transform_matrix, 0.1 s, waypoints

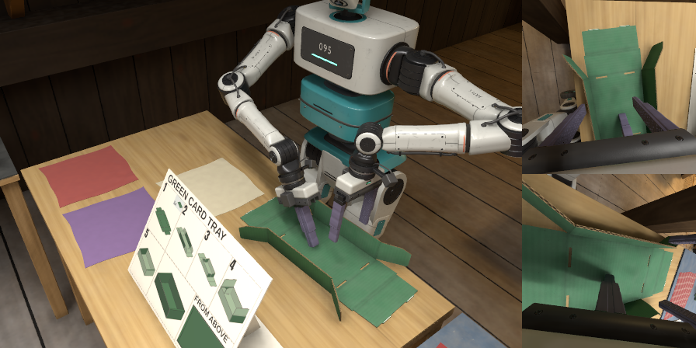R 376 233 16, -1 50 -86, -4 86 50, 0. L 330 311 98, 10 0 -99, 99 5 10, 110. Base. Camera 1053 871 920, -50 -64 -59, -79 62 0
right matrix: -0.999 -0.036 -0.008 0.376 -0.035 0.864 0.502 0.233 -0.011 0.502 -0.865 0.016; gripper: 0.000
left matrix: -0.047 0.994 0.102 0.330 0.999 0.047 0.004 0.311 -0.001 0.102 -0.995 0.098; gripper: 0.110
base: 0.000 0.000 0.000

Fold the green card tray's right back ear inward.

right matrix: -0.999 -0.031 -0.015 0.372 -0.034 0.864 0.502 0.233 -0.003 0.502 -0.865 0.001
left matrix: -0.040 0.995 0.090 0.331 0.999 0.040 0.005 0.312 0.002 0.090 -0.996 0.097
base: 0.000 0.000 -0.001
